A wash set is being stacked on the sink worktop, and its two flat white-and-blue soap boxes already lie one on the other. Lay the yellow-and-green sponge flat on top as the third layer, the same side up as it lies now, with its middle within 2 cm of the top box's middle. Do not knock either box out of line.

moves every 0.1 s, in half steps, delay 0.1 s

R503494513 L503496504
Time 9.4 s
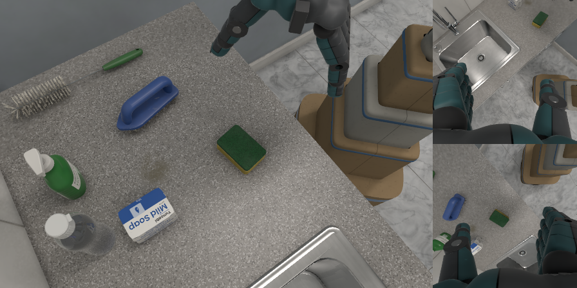C567 R526597330500600500598500482157t500404681i543593684m514593684r486593684l457593684e524515413 L619580246446584498511510599156t500597680i543407683m514407683r486407683l457407683e691578300

R497502505496500498500t500506500i500494500m500494500r500494500l500494500 L503496504
R491510495490502493500t500511500i500489500m500489500r500489500l500489500
R483520485483504489500t500511500i500489500m500489500r500489500l500489500
R474526476479504487500t500510499i500489500m500489500r500489500l500489500
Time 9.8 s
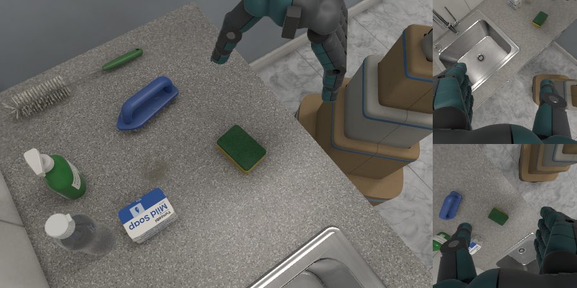C567 R523601326506599491598492481143t500414681i543582684m514582684r486582684l457582684e522520414 L619580246446584498511510599156t500597680i543407683m514407683r486407683l457407683e691578300

R473532473475506483500t500509499i500489500m500489500r500489500l500489500e492528503
R475534469471506483500t500510499i500490499m500490499r500490499l500490499e499510502
R474532471469506486500t500501500i500501500m500501500r500501500l500501500e496522504
R473532473469508486500t500511501i500497500m500497500r500497500l500497500e487550518
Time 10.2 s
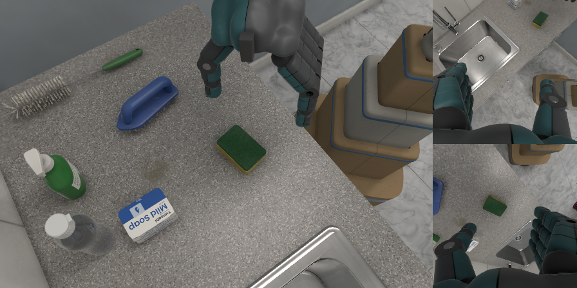C567 R517609316518594471595476480128t500421681i543575684m514575684r486575684l457575684e520524415 L619580246446584498511510599156t500597680i543407683m514407683r486407683l457407683e691578300

R476534477467508486500t500502500
R478534478466508487500t500505501i500497500m500497500r500497500l500497500
R481532479467510490500t500514502i500493501m500493501r500493501l500493501
R487530482466512492500t500499500i500501500m500501500r500501500l500501500
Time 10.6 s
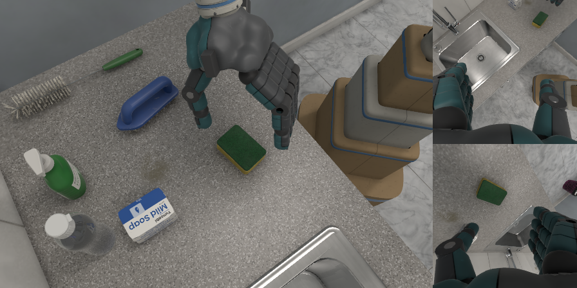C567 R511617309524584452591463481119t500427682i543572684m514572684r486572684l457572684e517537419 L618580246446584498511510599156t500597680i543407683m514407683r486407683l457407683e691578300

R488524487470512494500t500507500i500497500m500497500r500497500l500497500
R493518492473510495500t500495498i500502499m500502499r500502499l500502499
R498512495477508497500t500501500i500499500m500499500r500499500l500499500
R498508499481508497500t500495498i500501499m500501499r500501499l500501499
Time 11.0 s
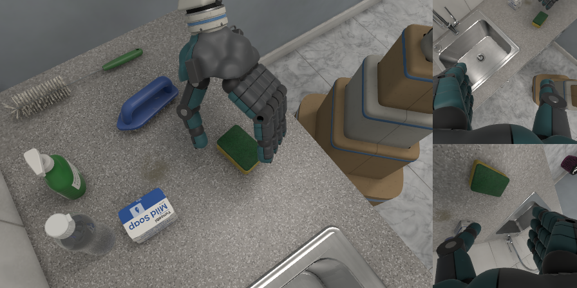C567 R508623305523570433587454482116t500429682i543570684m514570684r486570684l457570684e517545424 L619580246446584498511510599156t500597680i543407683m514407683r486407683l457407683e691578300

R501502503487506498500i500501500m500501500r500501500l500501500
hold
Ri500501500m500501500r500501500l500501500
Rt500499500
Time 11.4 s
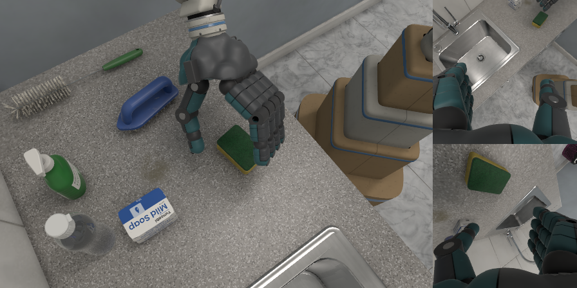C567 R508623304522568430586453482120t500426680i543571684m514571684r486571684l457571684e517548425 L619580246446584498511510599156t500597680i543407683m514407683r486407683l457407683e691578300

hold
hold
R504496511493502501500t500504500i500497500m500497500r500497500l500497500
R503502513487506500500t500505500i500496500m500496500r500496500l500496500
R505508516484512501500t500505500i500495500m500495500r500495500l500495500
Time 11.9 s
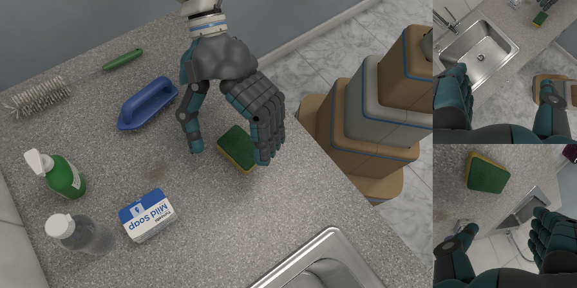C567 R508624304521565427586453482119t500426680i543570684m514570684r486570684l457570684e517547427 L619580246446584498511510599156t500597680i543407683m514407683r486407683l457407683e691578300

R505512516483516503500t500505500i500495500m500495500r500495500l500495500
R509514518485520504500t500503500i500499500m500499500r500499500l500499500
R510512521486524502500t500510501i500497500m500497500r500497500l500497500
R512508522489526504500t500502500i500499500m500499500r500499500l500499500
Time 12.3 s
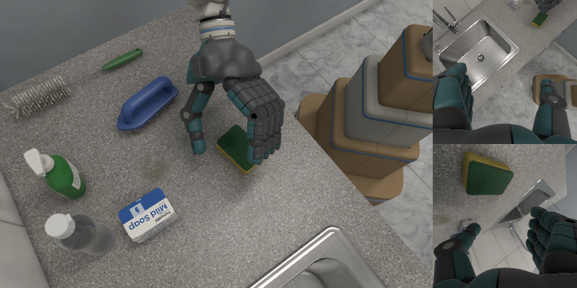C567 R508629306510557418584451477110t500431680i543566684m514566684r486566684l457566684e519549431 L619580246446584498511510599156t500597680i543407683m514407683r486407683l457407683e691578300

R515504523494528508500t500508501i500496500m500496500r500496500l500496500
R517498524496530507500t500498500i500499500m500499500r500499500l500499500
R519494525501530507500t500498500
R516494526505530507500
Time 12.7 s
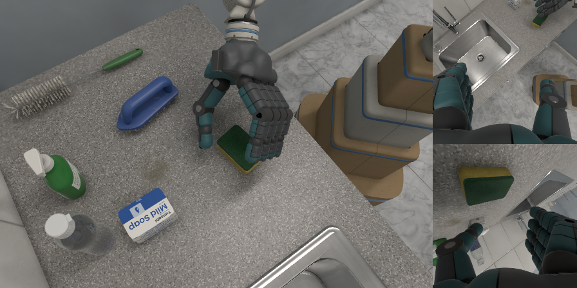C567 R511631309486553416578454458104t500434681i543564684m514564684r486564684l457564684e519549434 L619580246446584498511510599156t500597680i543407683m514407683r486407683l457407683e691578300

R515496528508532506500
R512496529512530504500
R510496525513528502500
R508496520513526502500
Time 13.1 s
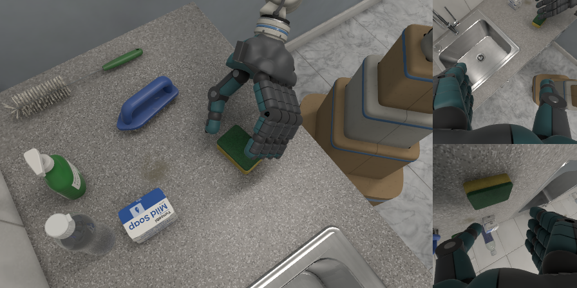C567 R513632313468558425569460440106t500433681i543564684m514564684r486564684l457564684e520555435 L619580246446584498511510599156t500597680i543407683m514407683r486407683l457407683e691578300

R506498514514524503500
R504496509513520500500
R504496504510516498500
R502496501507512499500
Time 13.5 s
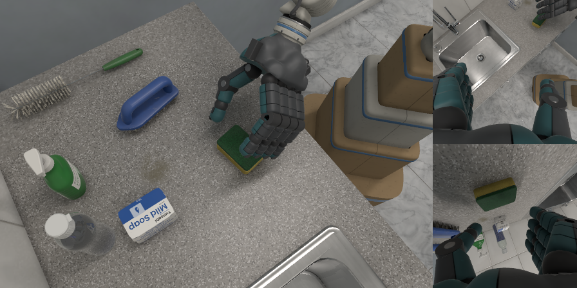C567 R513633316456565438557468425106t500433681i543564684m514564684r486564684l457564684e522571435 L619580246446584498511510599156t500597680i543407683m514407683r486407683l457407683e691578300

R502496501507508499500
hold
R503494504500502500500
hold
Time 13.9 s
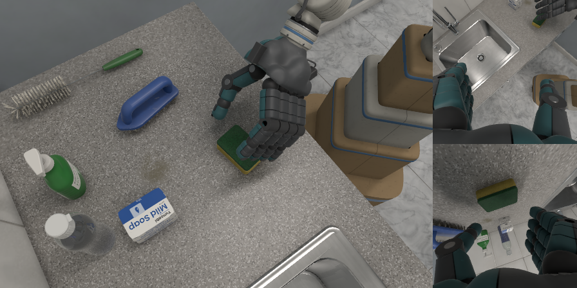C567 R513633316454567442554470422106t500433681i543564684m514564684r486564684l457564684e522576433 L619580246446584498511510599156t500597680i543407683m514407683r486407683l457407683e691578300

hold
hold
R501496503
R503502504
R506514505
